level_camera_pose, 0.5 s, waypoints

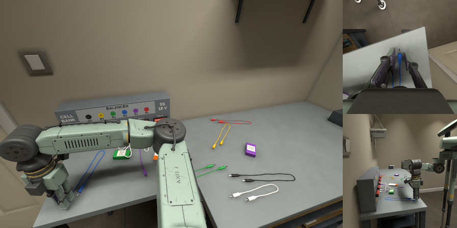R -360 489 252, 0 100 -4, -100 0 6, 22. Base. Camera 519, 0 53 85, 100 0 0
R410622313500600496400500506022 B500500500

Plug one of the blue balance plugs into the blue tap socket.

R411625318500600496400500506022
